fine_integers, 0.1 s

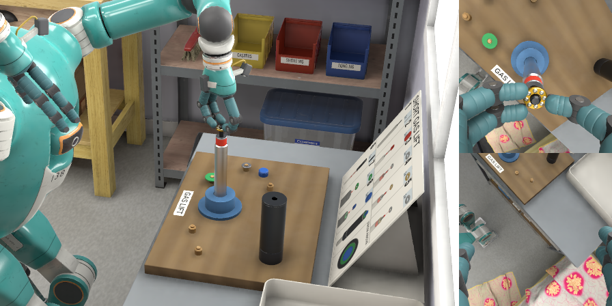R 272 -343 440, 37 24 -90, 75 -65 13, 126, tips 0 -75 146, 12 74 147, -12 74 147. L 501 12 232, 8 -2 -100, 71 -70 7, 15, tips 0 18 130, 12 -15 131, -12 -15 131. Base. Camera 760 -1385 1040, -14 84 -52, 98 18 2
27154,-34277,44029,-27160,-12900,-6845,12610,0,-7488,14559,1151,7362,14675,-1152,7362,14674,50125,1226,23244,28570,11912,995,1522,0,1753,12956,1152,-1493,13058,-1152,-1465,13057,0,0,0

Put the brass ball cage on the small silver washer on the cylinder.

27168,-34266,44011,-27163,-12902,-6842,12610,0,-7487,14560,1151,7361,14675,-1151,7361,14675,50124,1225,21744,28568,11913,982,48,0,1510,12772,1151,-1220,12944,-1151,-1206,12941,1,1,0
